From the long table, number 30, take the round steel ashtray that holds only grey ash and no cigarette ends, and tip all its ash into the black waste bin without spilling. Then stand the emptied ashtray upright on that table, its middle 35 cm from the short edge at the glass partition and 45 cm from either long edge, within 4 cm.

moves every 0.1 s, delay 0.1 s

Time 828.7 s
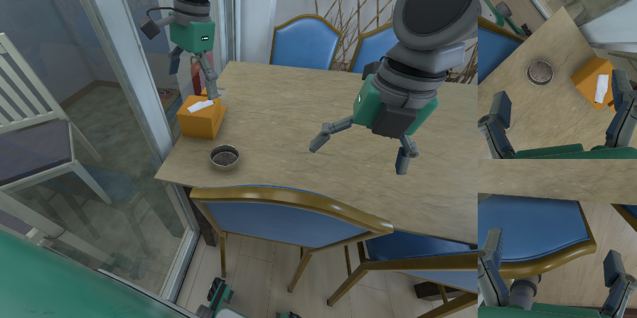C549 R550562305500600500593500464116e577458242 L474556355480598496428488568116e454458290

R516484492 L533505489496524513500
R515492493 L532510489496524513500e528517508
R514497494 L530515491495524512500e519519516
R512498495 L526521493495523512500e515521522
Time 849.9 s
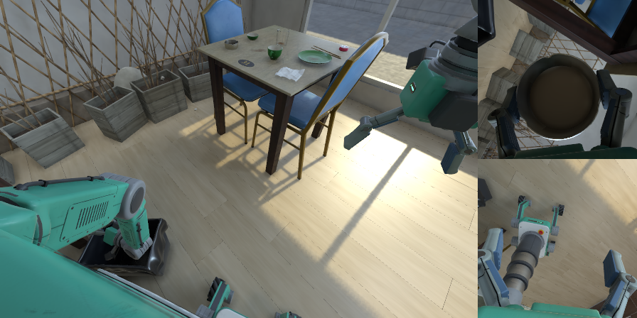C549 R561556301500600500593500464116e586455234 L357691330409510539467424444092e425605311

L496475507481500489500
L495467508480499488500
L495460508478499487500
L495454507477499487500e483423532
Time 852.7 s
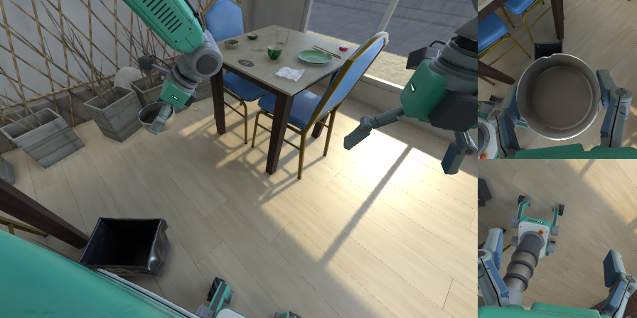C549 R560556301500600500593500464116e585455233 L446578358432573496489495599092e443476317

L550454501497515503500e522490484
L545457501498514502500
L538463500499512501500
L528472500500509501500
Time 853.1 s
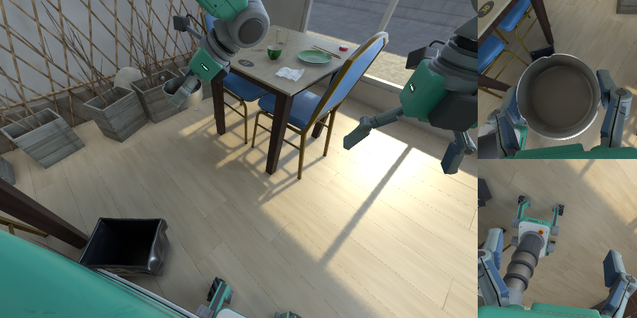C549 R560556301500600500593500464116e585455234 L466559359429570508512500599092e452471310

L519480500500506500500
L509489500
hold
hold
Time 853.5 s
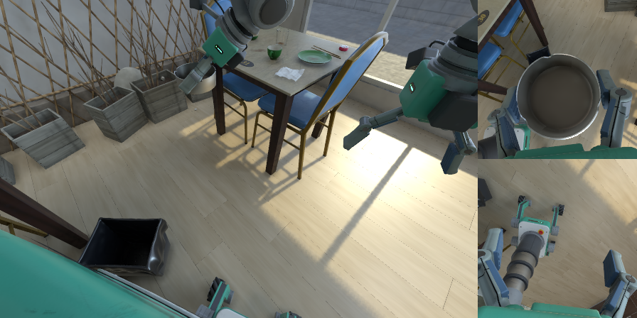C549 R560556301500600500593500464116e585455234 L473553360430570513519500598092e456469306

hold
hold
L499499498
hold
L499499498
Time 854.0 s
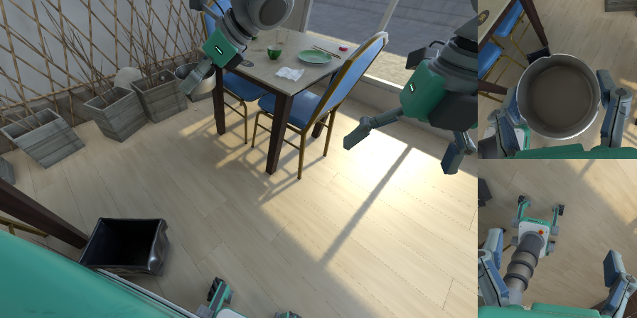C549 R560556301500600500593500464116e585455234 L473553359430570513519500598092e456469306

hold
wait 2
B499500500
B493500501
B485500502
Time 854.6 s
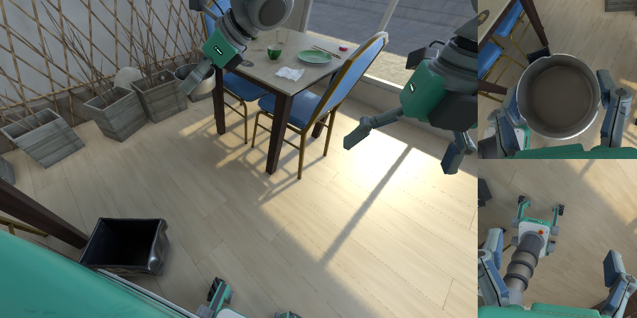C549 R560556301500600500593500464116e585455234 L473553359430570513519500598092e456469305

B477500503
B469500504
B461500505
B454500506
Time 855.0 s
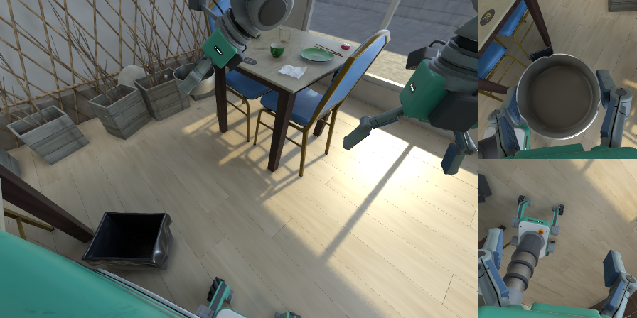C549 R560556300500600500593500464116e584455233 L473553359430570513519500598092e455469305

B449500507
B443500508
B438500508
B434500508
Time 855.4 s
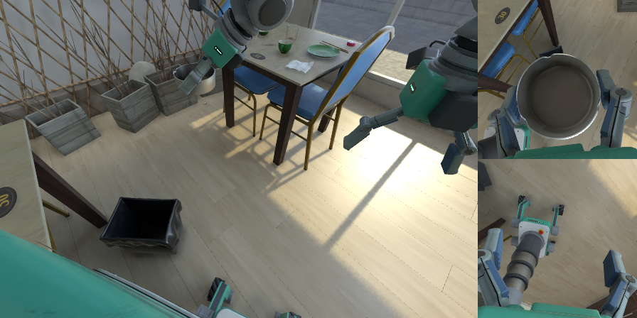C549 R560556300500600500593500464116e585455233 L473553359430570513519500598092e455469305

B431499509
B429499510
B428500510
B428500509
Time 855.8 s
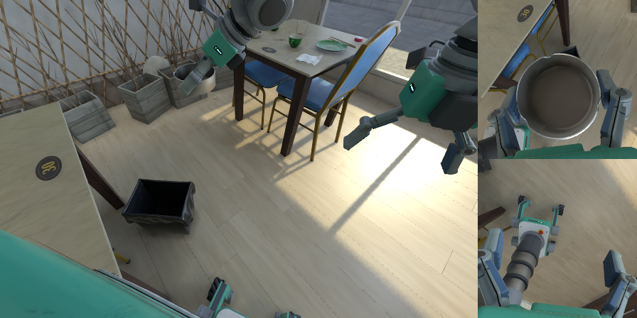C549 R560556300500600500593500464116e585455233 L473553359430570513519500598092e456469305

B429500509
B430500509
B432500509
B436499509
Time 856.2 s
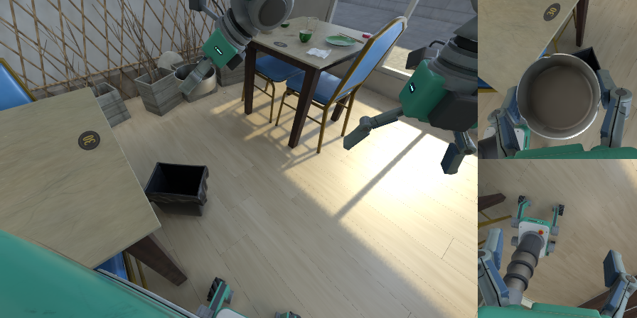C549 R560556301500600500593500464116e585455234 L473553359430570513519500598092e456469306

B441499508
B446500507
B451500506
B458500506
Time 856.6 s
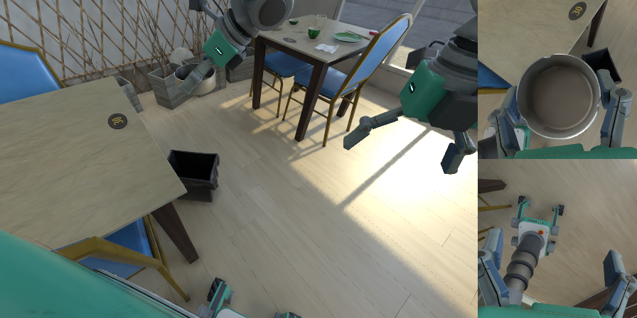C549 R560556301500600500593500464116e585455234 L473553359430570513519500598092e456469306

B465500505
B472500504
B480500503
B489500501
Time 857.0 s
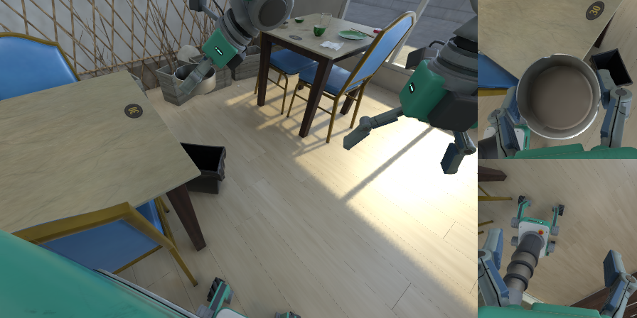C548 R560556301500600500593500464116e585455234 L473553359430570513519500598092e456469306

B495501500
B493505502
B484511505
B474518507
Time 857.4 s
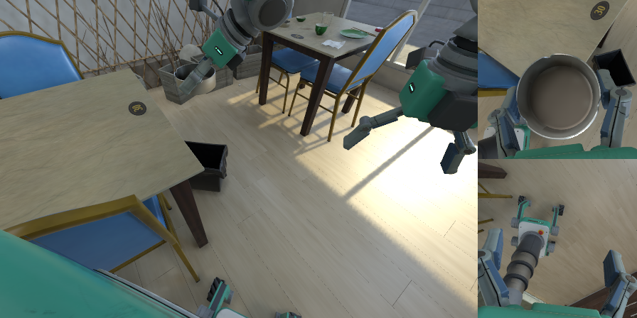C549 R560557301500600500593500464116e584455233 L473553359430570513519500598092e455469305

B465524509
B457529512
B450533513
B446535514
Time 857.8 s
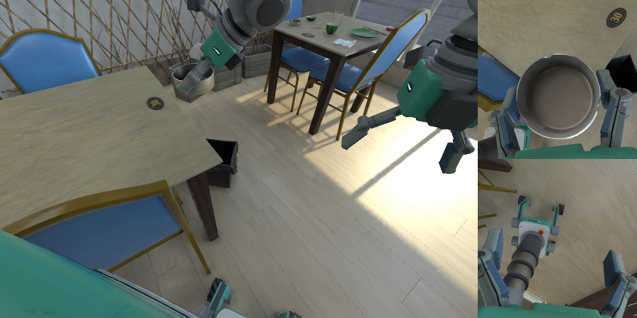C549 R559556301500600500593500464116e582455234 L472553359430570513519500598092e453469306

B446536515
B446535515
B448533514
B453530513
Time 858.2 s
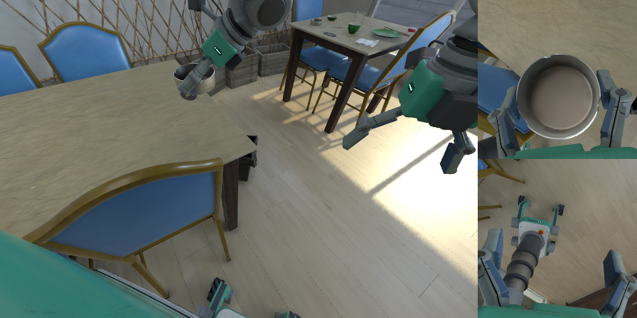C549 R560556301500600500593500464116e585455234 L473553359430571513519500598092e456469306

B460527511
B468522509
B478515506
B488508503
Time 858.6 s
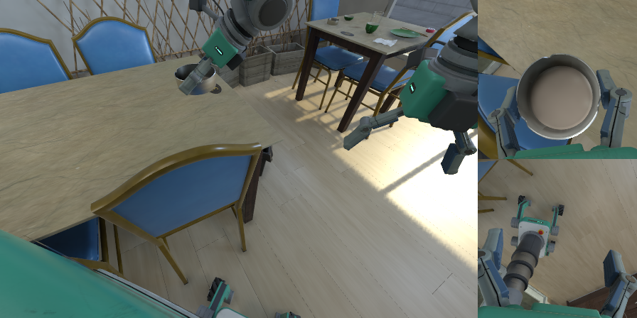C549 R561556301500600500593499464116e586455234 L473553359431571513519500598092e457469306

hold
hold
hold
hold
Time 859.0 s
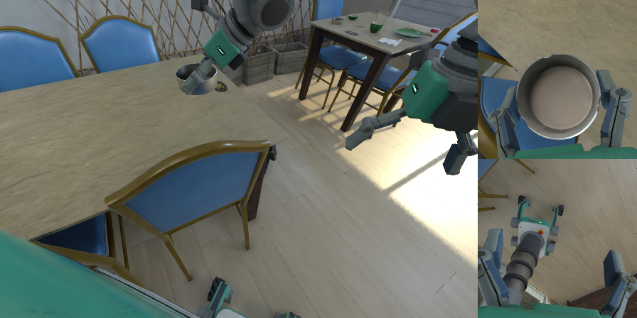C549 R561557300500600500593500464116e586455233 L474553359430570513519500598092e457469305

hold
hold
hold
hold
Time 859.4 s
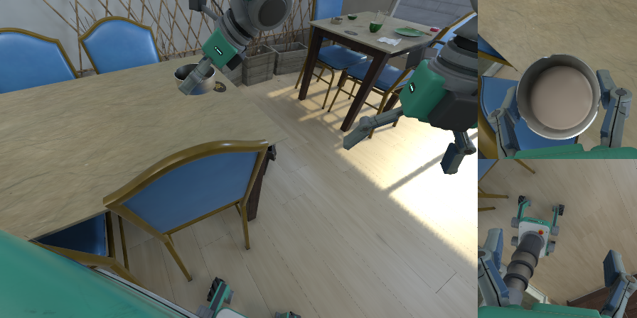C549 R560556301500600500593500464116e585455234 L473553359430570513519500598092e456469306

hold
L490500499
L478502500
L464504501500499500500
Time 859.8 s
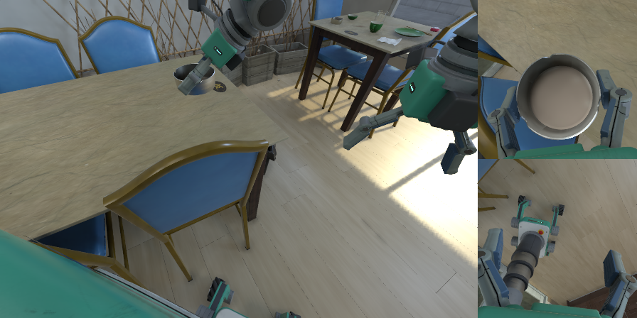C549 R560556301500600500593500464116e584455234 L471553359430570513519500598092e455469306

L453506501500498500500
L444508502e465496504
L439509502500499500500e461497504
L437509502500498500500e461498503
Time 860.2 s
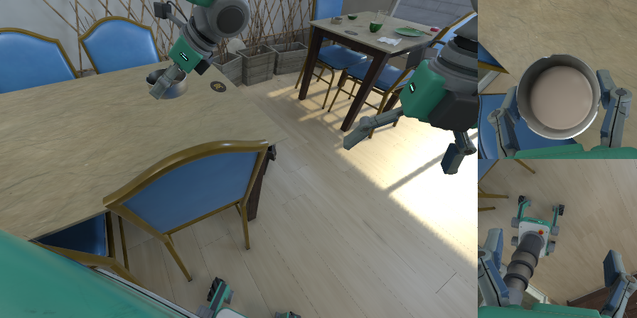C549 R560556301500600500593500464116e585455234 L452557360430570512517500599092e443466306

L437508502e463499501
L438508502500499500500e464501500
L438508502500498500500e464502500
L438509502e464504500
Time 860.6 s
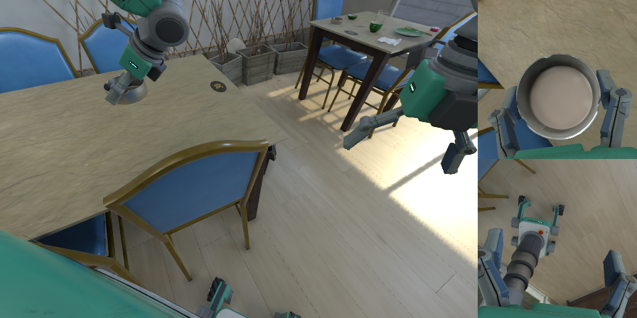C549 R560556301500600500593500464116e585455234 L426561361430571510515500599092e426465306

L437508502501499500500e465505498
L438508502501499500500e466507498
L438507502501498501500e467509498
L438508502e469510498
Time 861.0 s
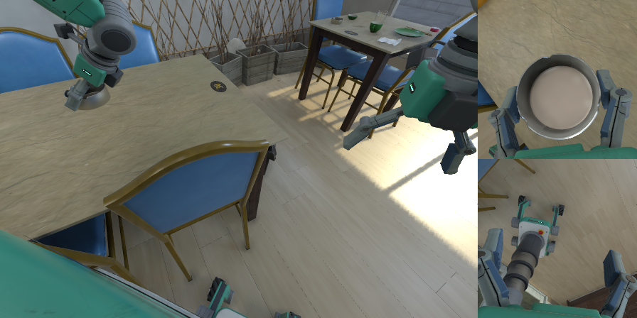C549 R560556301500600500593500464116e585455234 L399566363430571509513500599092e410467304

L438508503500499501500e470511498
L438507503500499500500e470512498
L437507502501498500500e471514498
L437507502e472516498
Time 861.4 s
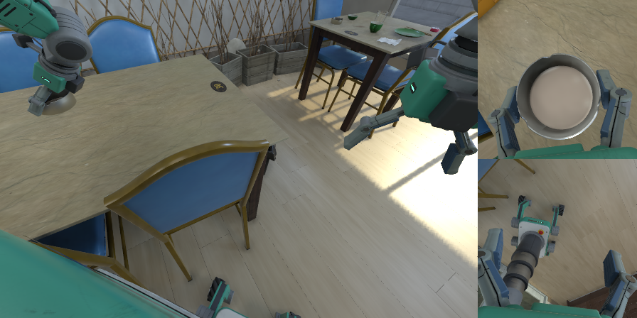C549 R561556301500600500593500464116e586455234 L372571364430571507510501599092e396471302

L437508502500499501500e482515503
L437507503500499501500e488514507
L438507503501498501500e491515510
L438507503e489519511
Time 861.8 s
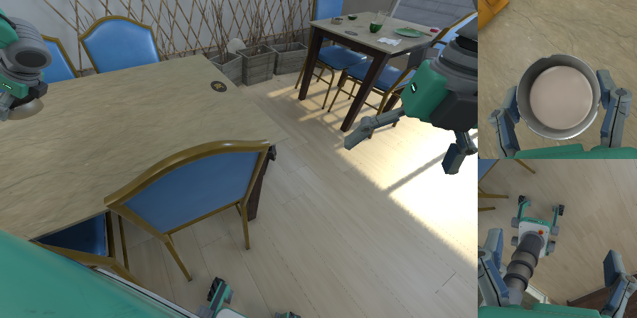C549 R561556301500600500593500464116e586455234 L345576365430571505508501600092e387477302

L437508503501499501500e481524508
L437509503e473530505
L437511503501499501500e470535503
L438514503e470540502
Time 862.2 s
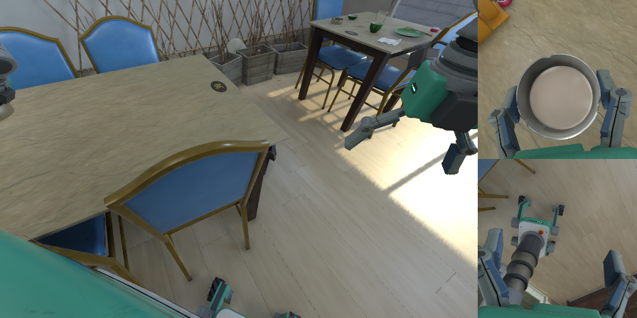C549 R561556301500600500593500464116e586455233 L318582366430571504506501600092e379486304

L440517503e470546502
L443522503e472552503
L448526503e475558504
L461529501501500501500
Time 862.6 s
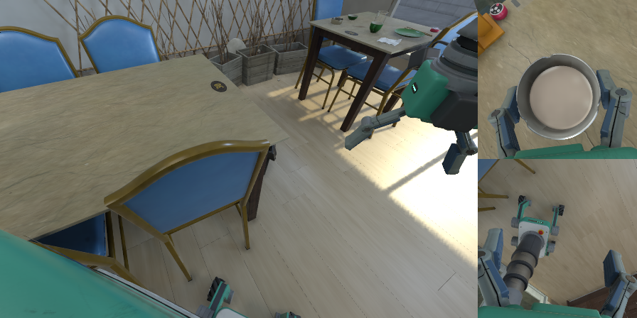C549 R561556301500600500593500464116e587455233 L293591368430572503505501600092e367504305

L475529499
L483528500
L488528500
L492530498
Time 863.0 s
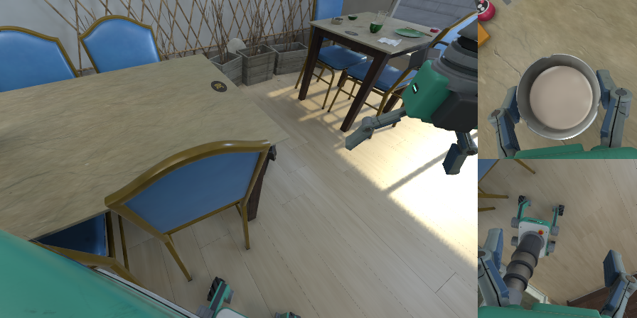C549 R561556300500600500593500464116e587455233 L280605369430571503505501600092e362524307

L497525498
L500517498
L502507499
hold
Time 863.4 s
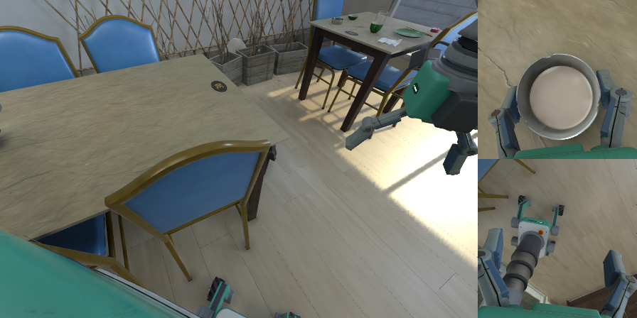C549 R562556300500600500593500464116e587455233 L277617369429571503505500600092e364536310

hold
hold
L503502498
L503503498500500500523
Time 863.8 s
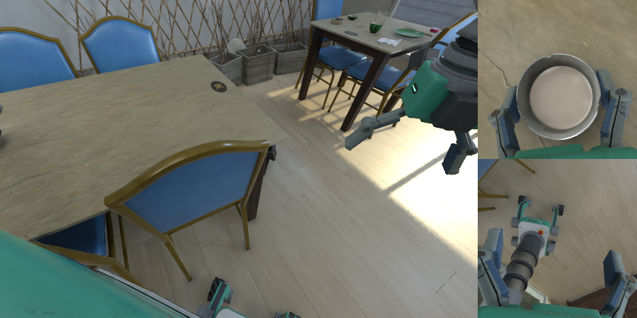C549 R561556301500600500593500464116e586455234 L276617369429571503505500600092e363538311

hold
hold
hold
hold
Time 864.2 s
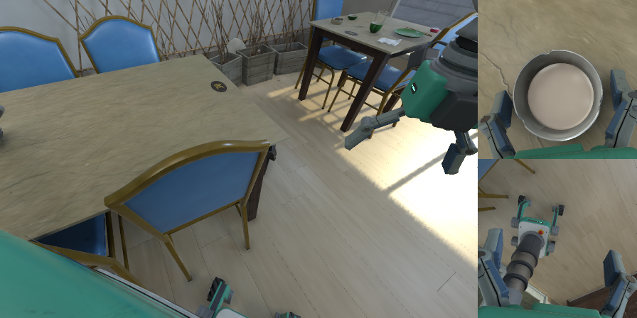C549 R561556301500600500593500464116e586455234 L277619369430571503505500600116e364538310

hold
L503495498
L505489498
L508482497
